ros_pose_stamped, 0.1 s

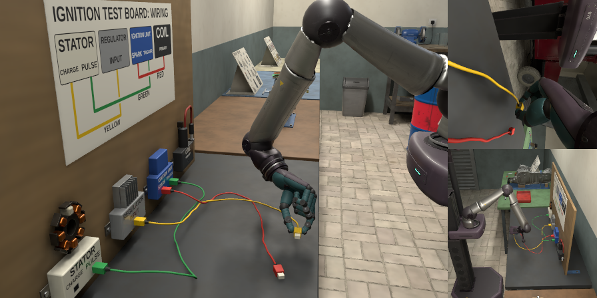R 399 116 44, -2 74 -67, -100 -2 0, 4, tips 15 34 124, 16 62 125, 7 45 63, -10 43 56, -22 42 51. Base. Camera 384 954 515, 21 -92 -32, -98 -22 0
pose: {position: {x: 0.3993, y: 0.1164, z: 0.0444}, orientation: {x: -0.652, y: 0.640, z: 0.292, w: 0.283}}
gripper: {position: 0.0043}
thumb: {thumb_x: 0.0149, thumb_y: 0.0340, thumb_z: 0.1238}
index: {index_x: 0.0155, index_y: 0.0618, index_z: 0.1251}
middle: {middle_x: 0.0068, middle_y: 0.0447, middle_z: 0.0626}
ring: {ring_x: -0.0105, ring_y: 0.0426, ring_z: 0.0561}
little: {little_x: -0.0219, little_y: 0.0417, little_z: 0.0513}
base: {forward: 0.0000, left: 0.0000, turn_left: 0.000}

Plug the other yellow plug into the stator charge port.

pose: {position: {x: 0.4236, y: 0.1443, z: 0.0618}, orientation: {x: -0.600, y: 0.689, z: 0.269, w: 0.305}}
gripper: {position: 0.0000}
thumb: {thumb_x: 0.0152, thumb_y: 0.0412, thumb_z: 0.1218}
index: {index_x: 0.0166, index_y: 0.0542, index_z: 0.1232}
middle: {middle_x: 0.0067, middle_y: 0.0446, middle_z: 0.0633}
ring: {ring_x: -0.0107, ring_y: 0.0429, ring_z: 0.0559}
little: {little_x: -0.0215, little_y: 0.0417, little_z: 0.0513}
base: {forward: 0.0002, left: 0.0000, turn_left: 0.000}
